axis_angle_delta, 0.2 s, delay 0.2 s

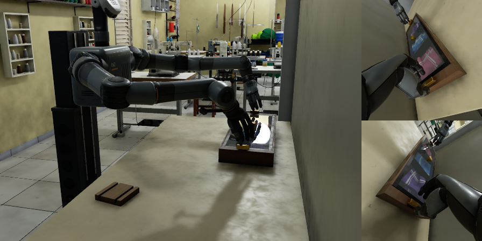R 684 -149 95, 33 -6 -94, 18 98 0, 33, tips 17 22 124, 26 72 125, 6 72 125, -15 72 120. L 690 423 96, 33 8 -94, -15 99 2, 34, tips 17 -21 123, 26 -72 125, 6 -72 124, -15 -73 121. Base. Camera 792 -1398 501, -26 93 -26, 96 26 -1

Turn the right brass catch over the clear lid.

right position: -0.1 0.1 -2.2; rotation: -1.00 -0.05 0.06 0.5; gripper: 3.4; thumb: 0.0 0.0 0.0; index: 0.0 0.0 0.0; middle: 0.0 0.1 0.0; ring: 0.0 0.0 0.0
left position: 0.0 0.0 -2.3; rotation: -0.05 -1.00 0.06 0.4; gripper: 3.4; thumb: 0.0 0.0 0.0; index: 0.0 0.0 0.0; middle: 0.0 0.0 0.0; ring: 0.0 0.0 0.0
base: 0.0 0.0 0.0
